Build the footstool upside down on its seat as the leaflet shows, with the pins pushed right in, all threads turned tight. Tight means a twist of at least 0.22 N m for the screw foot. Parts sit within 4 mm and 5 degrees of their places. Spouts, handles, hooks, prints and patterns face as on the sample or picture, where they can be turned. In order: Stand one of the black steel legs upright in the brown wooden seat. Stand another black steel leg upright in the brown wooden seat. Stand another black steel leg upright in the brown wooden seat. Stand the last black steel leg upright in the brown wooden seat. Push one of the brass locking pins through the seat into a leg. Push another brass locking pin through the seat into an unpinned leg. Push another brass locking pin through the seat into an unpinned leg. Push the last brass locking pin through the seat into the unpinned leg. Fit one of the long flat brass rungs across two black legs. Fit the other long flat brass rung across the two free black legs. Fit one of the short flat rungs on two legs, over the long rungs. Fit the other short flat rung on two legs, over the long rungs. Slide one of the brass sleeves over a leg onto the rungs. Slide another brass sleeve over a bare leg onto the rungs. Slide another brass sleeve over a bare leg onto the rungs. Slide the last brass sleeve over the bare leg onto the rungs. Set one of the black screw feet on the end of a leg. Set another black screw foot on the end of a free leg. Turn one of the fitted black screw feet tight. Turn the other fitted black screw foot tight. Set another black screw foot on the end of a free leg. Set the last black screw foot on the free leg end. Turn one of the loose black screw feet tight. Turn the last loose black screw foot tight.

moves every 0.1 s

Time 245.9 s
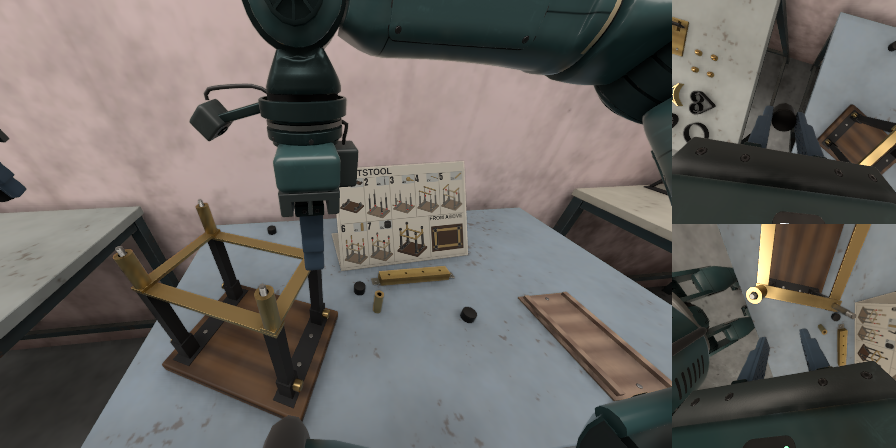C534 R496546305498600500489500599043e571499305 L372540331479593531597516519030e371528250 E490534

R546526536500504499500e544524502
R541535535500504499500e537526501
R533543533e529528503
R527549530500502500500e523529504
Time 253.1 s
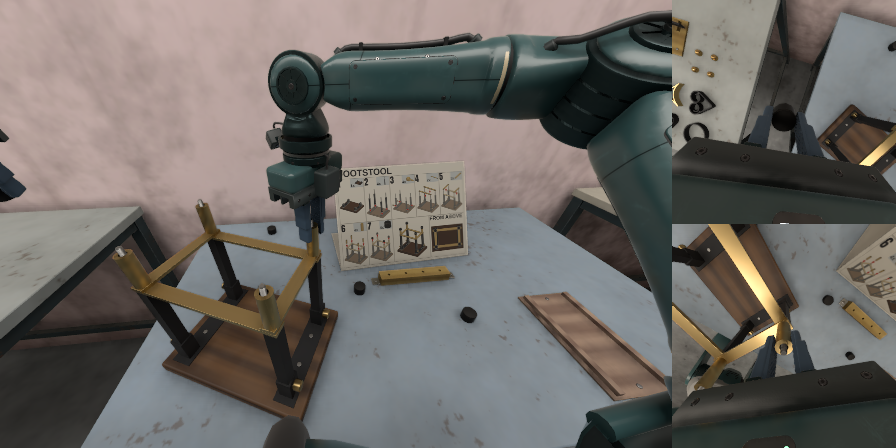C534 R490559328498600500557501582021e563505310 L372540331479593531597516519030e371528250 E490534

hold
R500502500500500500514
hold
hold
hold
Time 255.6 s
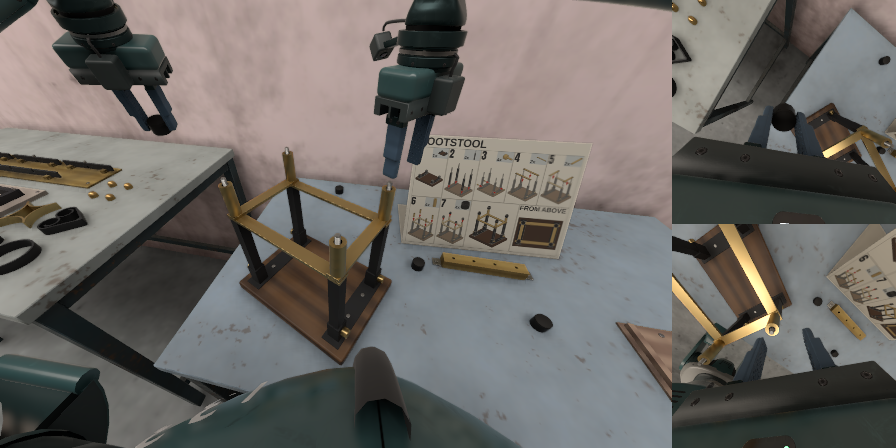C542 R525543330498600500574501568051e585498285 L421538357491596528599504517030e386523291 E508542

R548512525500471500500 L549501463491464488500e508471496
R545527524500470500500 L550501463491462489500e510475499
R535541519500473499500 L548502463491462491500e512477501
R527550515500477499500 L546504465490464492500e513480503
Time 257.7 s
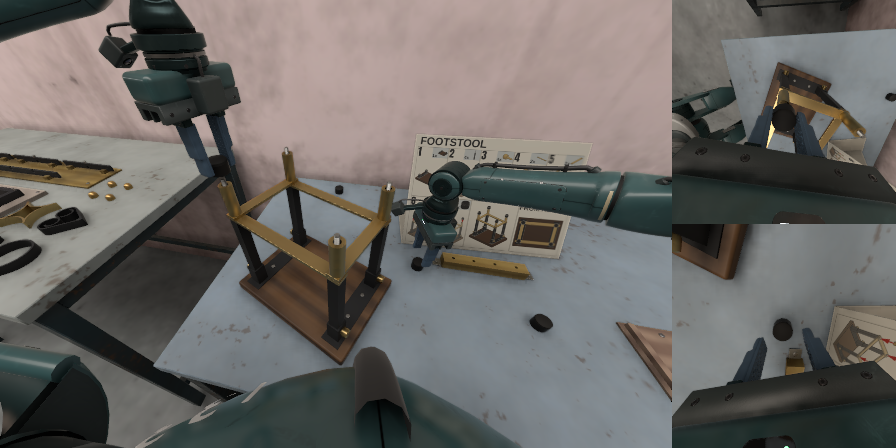C542 R554614345499600501492499600051e602538291 L455545331500600500547500588030e393510293 E508542

R500522498e498510502
R500521498e498510502
R500514500e498506502
R500507500
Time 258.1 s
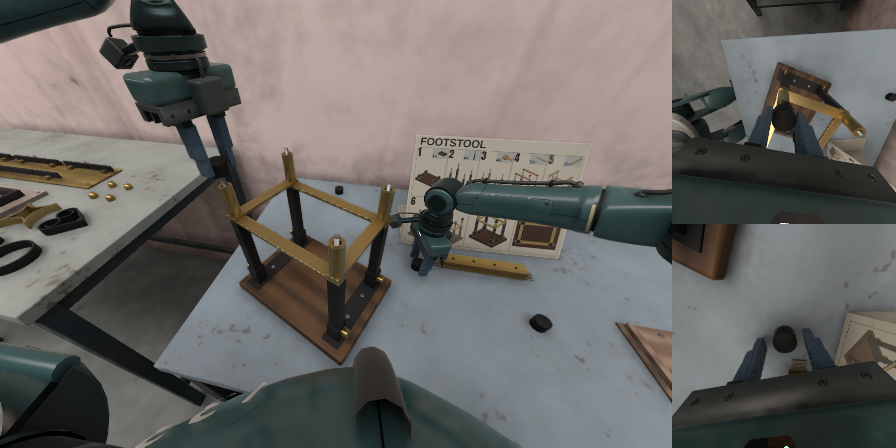C542 R554622344499600501492499600051e601541291 L455545331500600500547500588030e393510293 E508542

R500502500
hold
R500499500500500500460
R500500500500500500460
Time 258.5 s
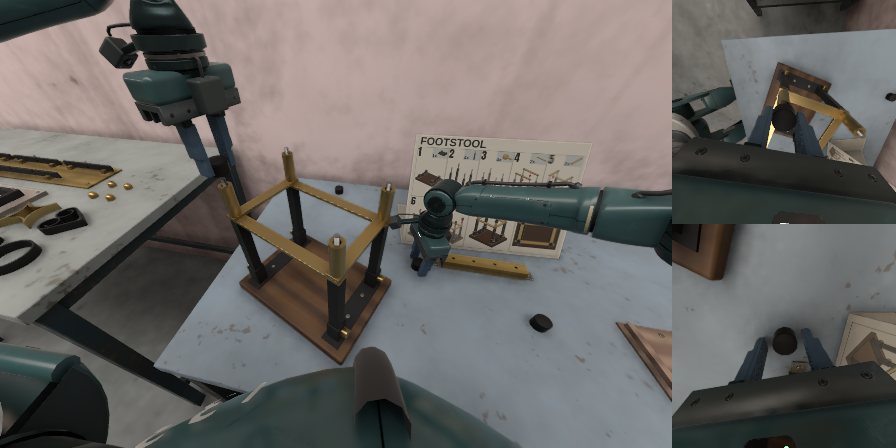C542 R554622344499600501492499600044e601541291 L455545331500600500547500588030e393510293 E508542

R500500500500500500460
R500500500500500500460
hold
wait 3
R500493500
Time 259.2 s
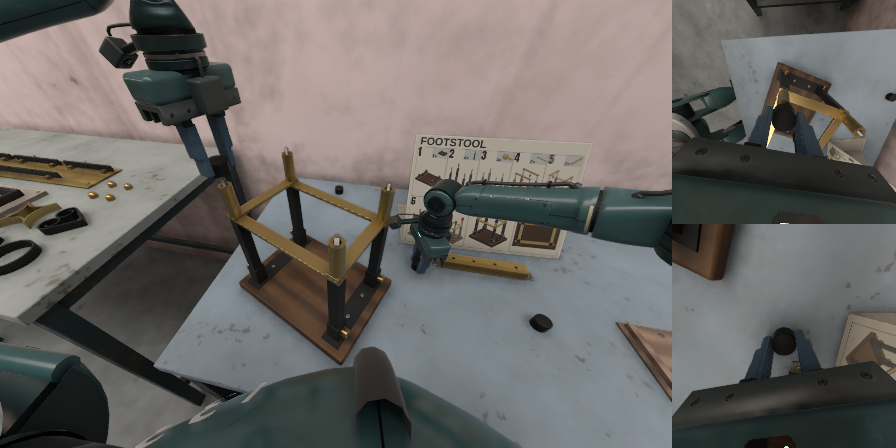C542 R554622344499600501492499600030e601541291 L455545331500600500547500588030e393510293 E508542

R500484500
R500471500500497500500
R499462500500492500500
R498453500500485500500e502478497
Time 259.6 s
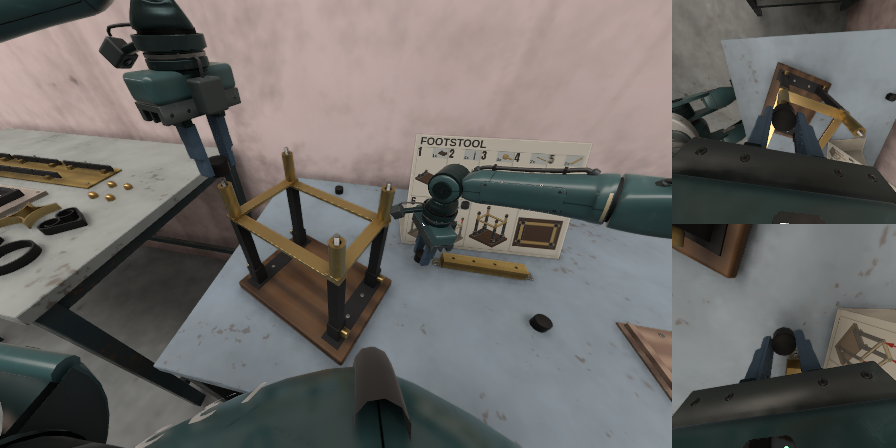C542 R554611344499600501487499599030e602537290 L455545331500600500547500588030e393510293 E508542

R496449499499478500500e500475497
R495444499499471500500e498473497
R494441499500465500500
R494439499500462500500
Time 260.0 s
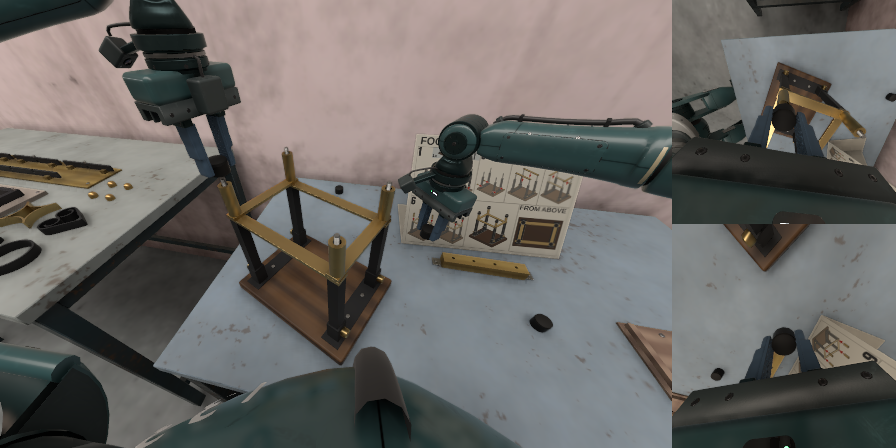C542 R552589344498600500450499587030e602526289 L455545331500600500547500588030e393510293 E508542

R494440499500462500500
R492441498500462500500e491477499
R490442497500461500500e489476499
R487444495500461500500e487478500
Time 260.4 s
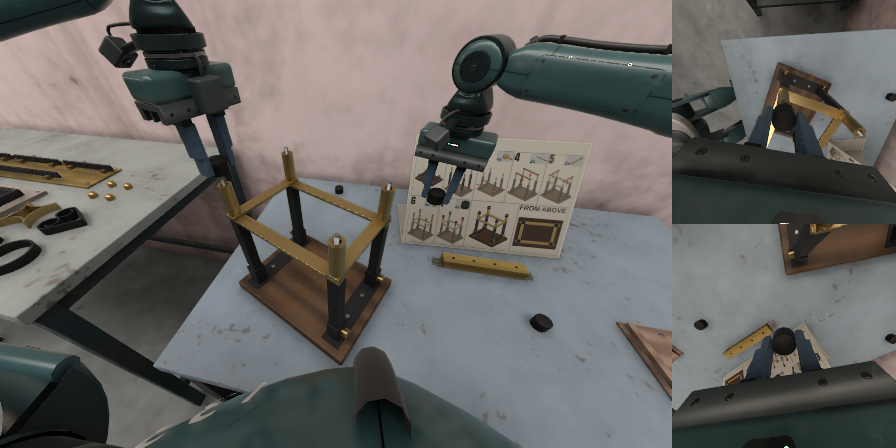C542 R549564343498600500412498547030e599517288 L455545331500600500547500588030e393510293 E508542

R483449492500461500500e485481502
R477455488500461499500e482482503
R470460485500462500500e480483504
R462470480500463500500e479487505
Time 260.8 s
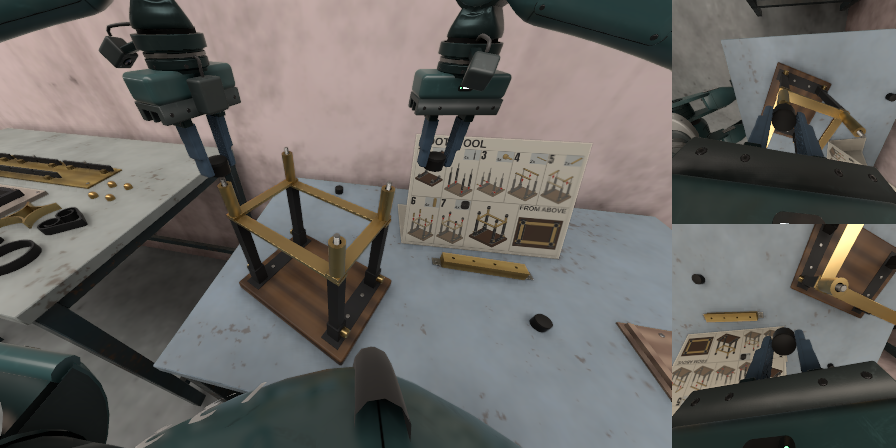C542 R539544338499600500400499494030e592509289 L455545331499600500547500588030e393510293 E508542

R457481476500466500500e479490506
R460495477500472500500e482495506
R467504481499479500500
R479511488499488501500
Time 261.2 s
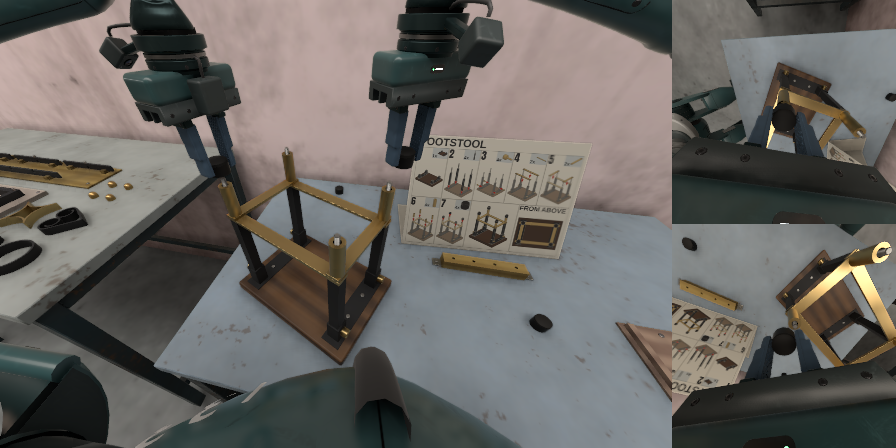C542 R525540330499600500410499457030e584507291 L455545331500600500547500588030e393510293 E508542

R490513495500495501500
R498509499
R500504500500500500500
hold
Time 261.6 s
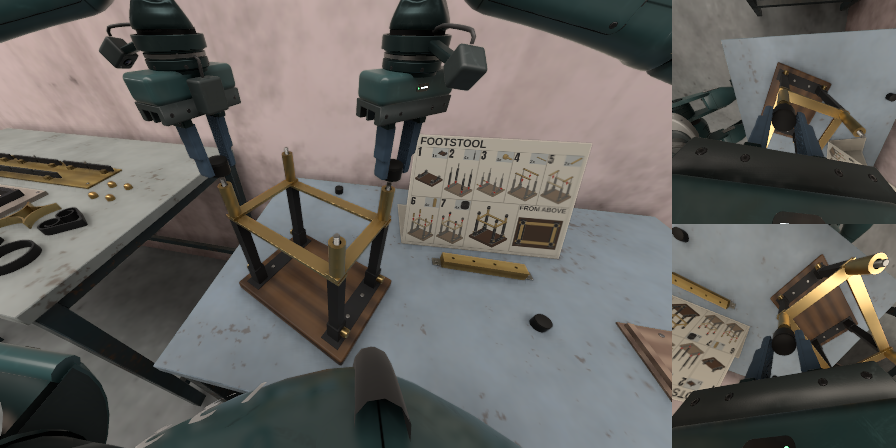C542 R521544328499600500414499450030e584509292 L455545331500600500547500588030e393510293 E508542

hold
R500502500500500500504 L500502500500500500504
R500504499 L499505500
R500505499 L499506500
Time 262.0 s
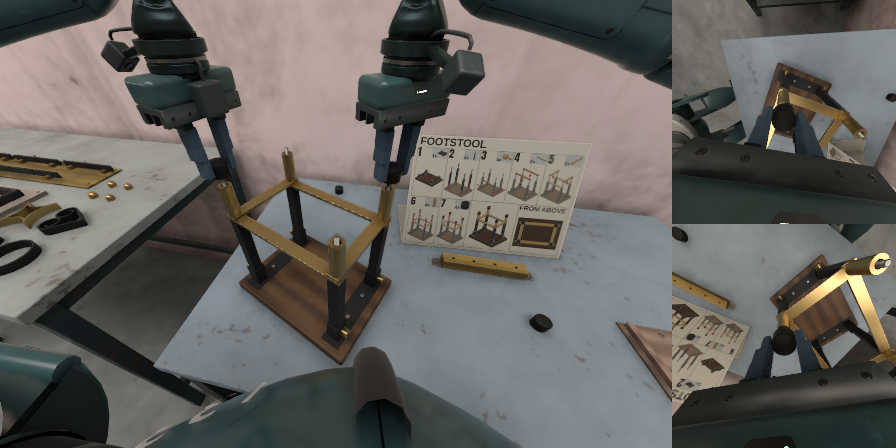C542 R521545328499600500414499450031e584509292 L454546331499600500547500588031e393510293 E508542

R500505500 L499506500
R500505500 L500505500
R500505500 L500505500
R500505500 L500505500
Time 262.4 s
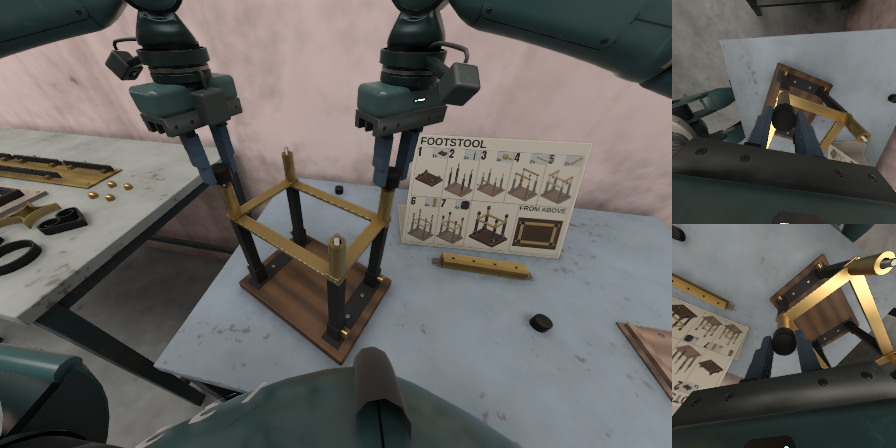C542 R521547328499600500414499450031e585510293 L454548331500600500547500588031e392511293 E508542

R500504500500504500500 L500504500500504500500
R500503500500524500500e501495497 L500503500500524500500
R500501500500546500500 L500500500500547500500
R500500500500558500500e500488494 L500501500500559500500e500505503
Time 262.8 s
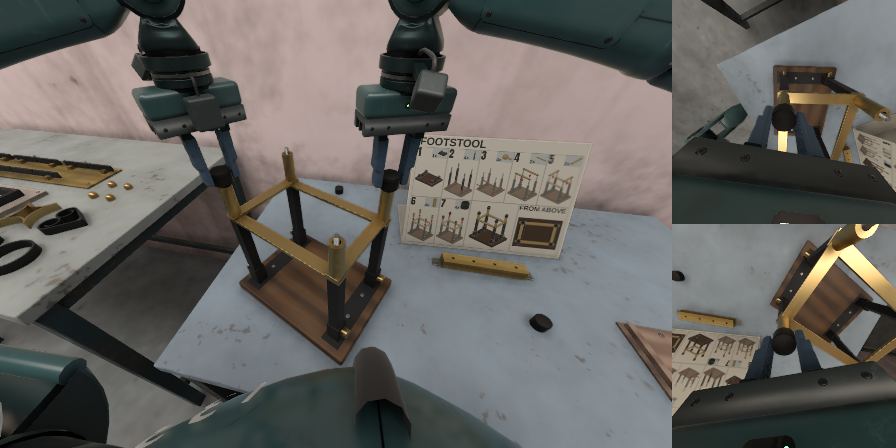C542 R521548328499600500400499490031e585509292 L454549331500600500580500560031e392513294 E508542

R500500500500561500500 L500501501500561500500
R500500500500562500500e498486493 L500501500500562500500
R500500500500561500500 L500501500500562500500
R500500500500561500500e497486492 L500501500500562500500
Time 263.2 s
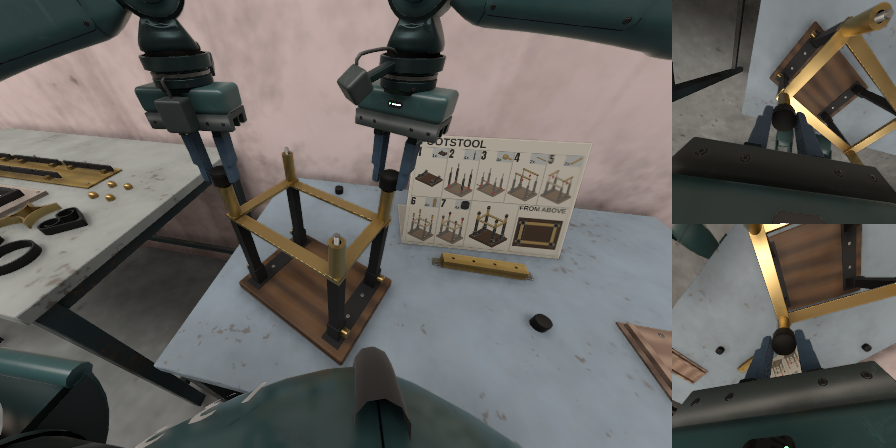C542 R521548328498600500429499570031e585504289 L455549331500600500597500477031e392516295 E508542

R501500500500561500500 L501501500500562500500e501505503
R501500501499562500500 L501501500500562500500
R501500501499561500500e496486492 L501501500500562500500
R500500500500561500500 L500501500500562500500e501502502
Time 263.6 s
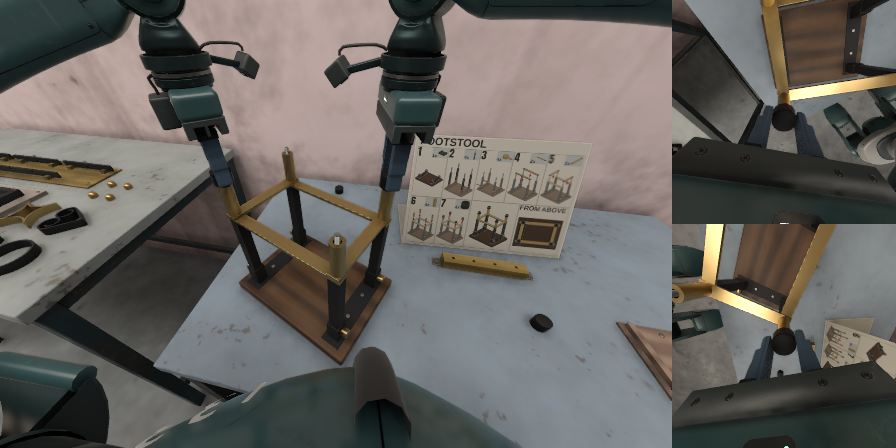C542 R521548328498600500497500600031e583498286 L455549331500600500553500415031e392518297 E508542

R500500499500561499500 L500501500500562500500e499499499
R501500500500562499500 L500501500500562500500
R501500500500562500500e493486490 L500501500500562500500e500503501
R501500500500561500500 L500501500500562500500e499498498
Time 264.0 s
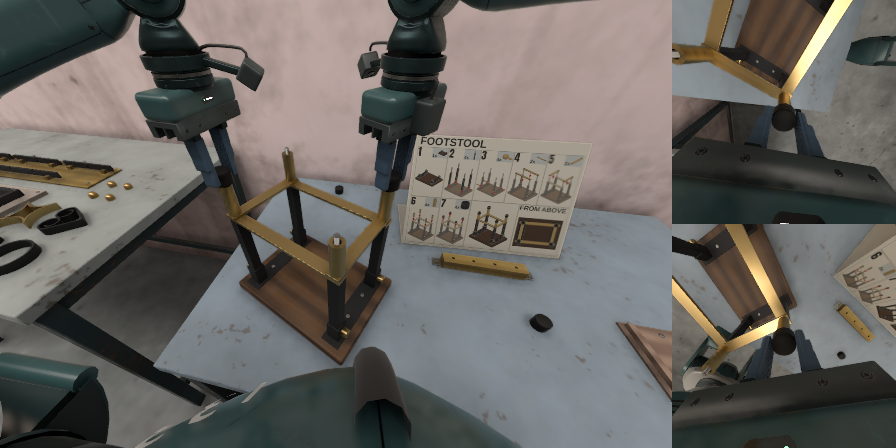C542 R521549328498600500575501566031e581492282 L455549331500600500469500405031e392519297 E508542

R501500500500561500500 L500501499500562500500
R501500500500561500500e489485490 L500501499500562500500e499502500
R501500500500561500500e493490494 L499501500500562500500e499498498
R501500500500561499500e498498499 L499501500500562500500
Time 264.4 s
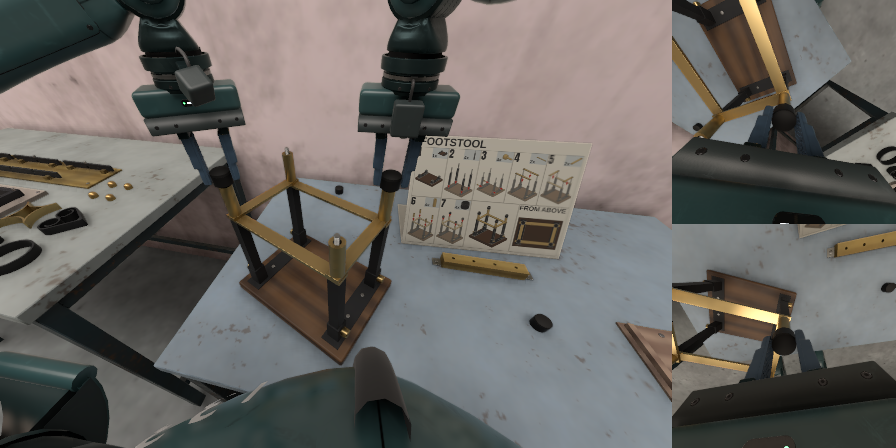C542 R521549328498600500599502486031e577486278 L455549331500600500407500464031e392518296 E508542

R501499500500562499500e501502502 L500501500500562500500e499502500
R500499500500562500500 L500501500500562500500
R500499500500561499500e498498499 L499501500500558500500
R500499500500561499500e499501501 L499501500500538500500
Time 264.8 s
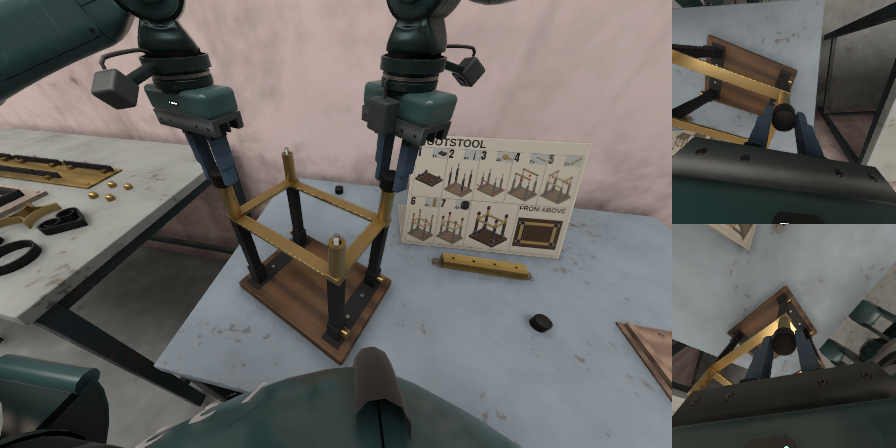C542 R521549328498600500553501415031e577486278 L454549331500600500412500547031e392520297 E508542

R501499500500557500500
R501499500500538500500
L500501500500500500500
hold
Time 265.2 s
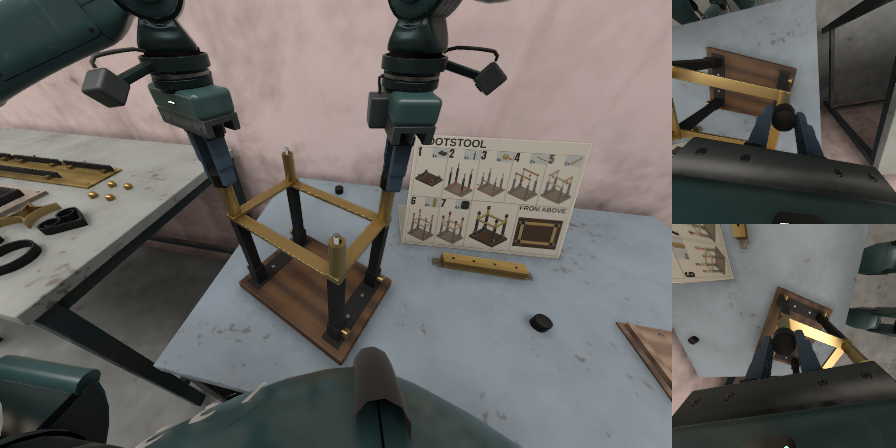C542 R521549328498600500500500400031e576486278 L454549331500600500419500558031e392521297 E508542

hold
R500499500500500499510 L500501500500500500510
R500499500500500499508 L500501500500500500508
hold
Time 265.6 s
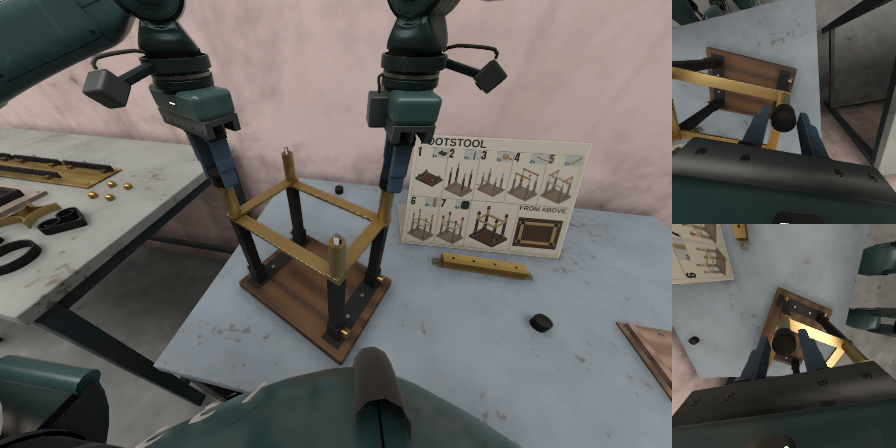C542 R521548328499600500500500400039e576485278 L454550331500600500419500559039e392521297 E508542

R500501500500500500500
R500501500500487500500 L500499500500486500500
R500501500500463500500 L500499500500462500500e499494497
R500500500500444500500 L500500500500445500500
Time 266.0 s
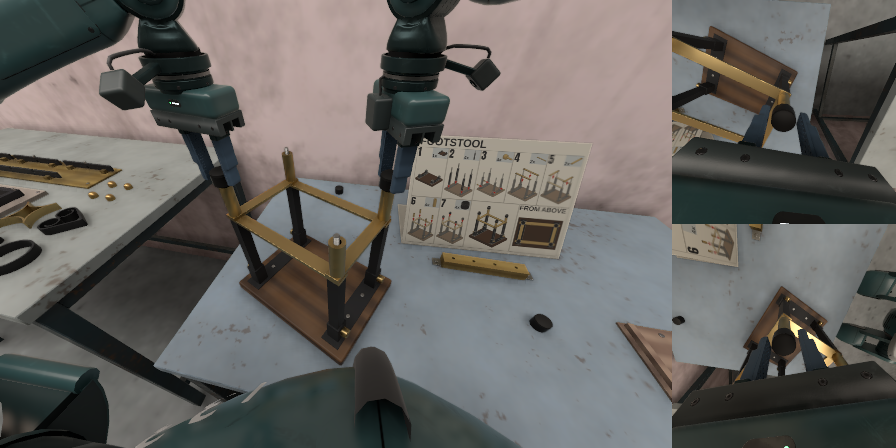C542 R521549328499600500533501406039e578487279 L454549331500600500404500528039e392520297 E508542

R500500500500438500500 L501500500500438500500
R500500500500438500500e509516510 L501500500500437500500e500492496
R499501500500437500500 L501500500500437500500
R500500500499437500500e506514509 L500500500500437500500
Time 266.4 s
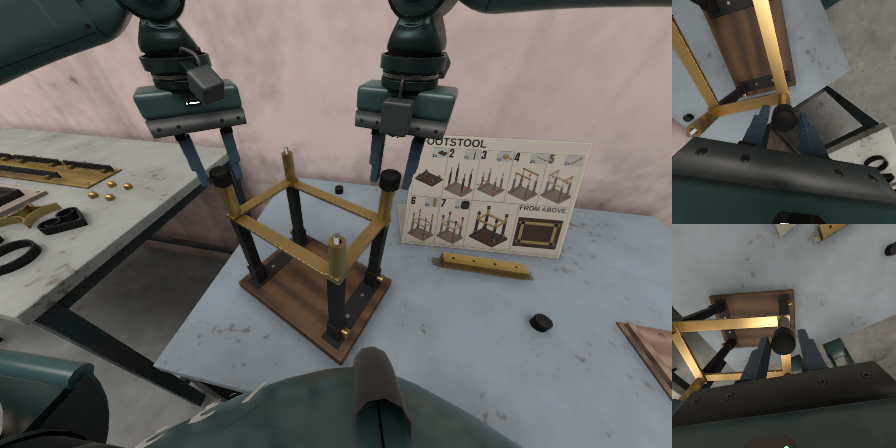C542 R521548328498600500594502467039e582494284 L455549331500600501418500443039e392517296 E508542

R500500500499437500500 L500500500500437500500
R499500500500437500500 L500500500500437500500e500492496
R499501500500437500500 L500500500500437500500
R500500500500437500500e503513507 L500500501500437500500e501491496
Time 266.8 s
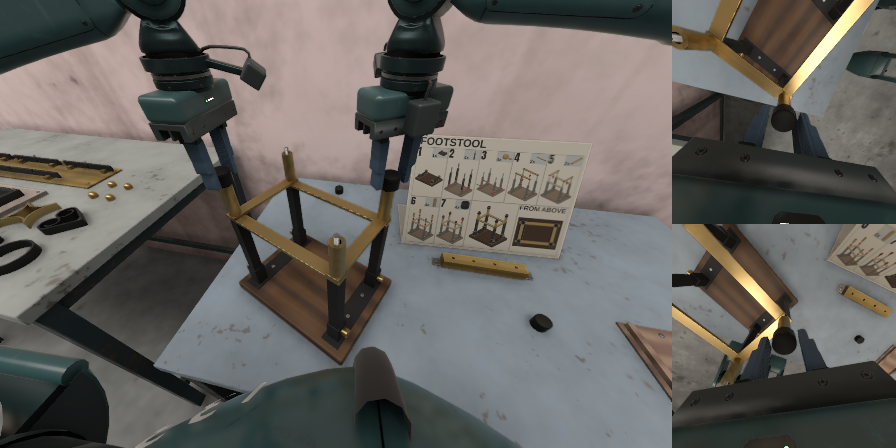C542 R521549328499600500585501553039e584501288 L455549331500600501493501400039e392514294 E508542

R500500500500437500500 L500500501500437500500
R500500500500438500500e502511506 L501499500500437500500
R500501500500437500500 L500500500499437500500
R500500500500437500500 L500500501500437500500e501491495
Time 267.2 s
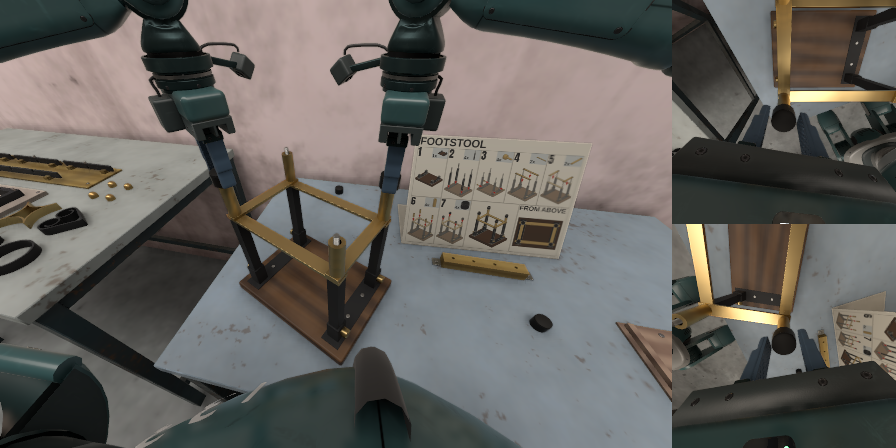C542 R521549328498600500512500599039e585506291 L455550331499600500574500432039e392511293 E508542

R499500500500437500500e501512506 L500500501500437500500
R499500500500437500500 L500499500500437500500
R499500500500437500500e500510505 L499500500500437499500
R500501500500437500500 L499501500500437500500
